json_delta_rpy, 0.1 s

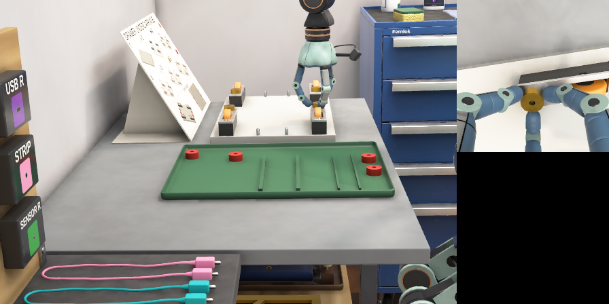R 364 -57 830, 1 0 -100, 54 84 1, 27, tips 0 -21 145, 18 11 146, -19 11 146. Base. Camera 217 1754 1238, 19 -94 -28, -98 -19 -4

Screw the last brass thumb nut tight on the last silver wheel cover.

{"arm": {"position": {"x": 0.5, "y": -0.5, "z": 0.0}, "rotation": {"roll": -0.2, "pitch": 0.3, "yaw": 13.1}, "grip": 0.18}}
